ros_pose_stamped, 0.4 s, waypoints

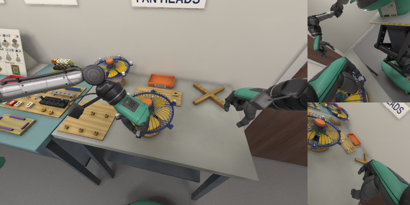R 427 -174 172, -1 0 -100, 91 42 -1, 32, tips 15 14 124, 15 79 125, 6 44 74, -10 40 66, -21 39 60. L 318 123 136, 0 -3 -100, 17 98 -3, 3, tips 15 -32 124, 16 -56 125, 7 -45 63, -10 -43 56, -22 -41 51. Base. Head 13 42. Camera 110 19 512, 68 17 -72, 22 -97 -1
right_pose: {position: {x: 0.4271, y: -0.1742, z: 0.1724}, orientation: {x: -0.538, y: -0.843, z: 0.002, w: 0.003}}
right_gripper: {position: 0.0325}
right_thumb: {thumb_x: 0.0149, thumb_y: 0.0141, thumb_z: 0.1240}
right_index: {index_x: 0.0154, index_y: 0.0795, index_z: 0.1254}
right_middle: {middle_x: 0.0064, middle_y: 0.0436, middle_z: 0.0740}
right_ring: {ring_x: -0.0097, ring_y: 0.0402, ring_z: 0.0661}
right_little: {little_x: -0.0211, little_y: 0.0387, little_z: 0.0600}
left_pose: {position: {x: 0.3183, y: 0.1232, z: 0.1363}, orientation: {x: 0.085, y: 0.996, z: -0.016, w: 0.004}}
left_gripper: {position: 0.0033}
left_thumb: {thumb_x: 0.0149, thumb_y: -0.0323, thumb_z: 0.1240}
left_index: {index_x: 0.0160, index_y: -0.0562, index_z: 0.1254}
left_middle: {middle_x: 0.0067, middle_y: -0.0451, middle_z: 0.0627}
left_ring: {ring_x: -0.0104, ring_y: -0.0429, ring_z: 0.0557}
left_little: {little_x: -0.0219, little_y: -0.0415, little_z: 0.0507}
base: {forward: 0.0000, left: 0.0000, turn_left: 0.000}
head: {pan: 0.226, tilt: 0.734}

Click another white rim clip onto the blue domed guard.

right_thumb: {thumb_x: 0.0148, thumb_y: 0.0140, thumb_z: 0.1240}
right_index: {index_x: 0.0155, index_y: 0.0797, index_z: 0.1254}
right_middle: {middle_x: 0.0064, middle_y: 0.0432, middle_z: 0.0734}
right_ring: {ring_x: -0.0097, ring_y: 0.0398, ring_z: 0.0659}
right_little: {little_x: -0.0208, little_y: 0.0387, little_z: 0.0600}
left_pose: {position: {x: 0.3182, y: 0.1232, z: 0.1365}, orientation: {x: 0.086, y: 0.996, z: -0.016, w: 0.004}}
left_gripper: {position: 0.0050}
left_thumb: {thumb_x: 0.0150, thumb_y: -0.0306, thumb_z: 0.1241}
left_index: {index_x: 0.0161, index_y: -0.0579, index_z: 0.1253}
left_middle: {middle_x: 0.0067, middle_y: -0.0451, middle_z: 0.0626}
left_ring: {ring_x: -0.0106, ring_y: -0.0432, ring_z: 0.0556}
left_little: {little_x: -0.0215, little_y: -0.0415, little_z: 0.0506}
base: {forward: 0.0001, left: 0.0001, turn_left: 0.000}
